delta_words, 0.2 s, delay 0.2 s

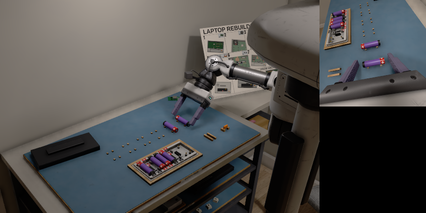R 95 693 1142, -53 72 -45, -65 0 76, 84. Camera 732, 1 50 87, 100 -1 0

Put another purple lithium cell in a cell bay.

R right 0 tipaway 0 close 29
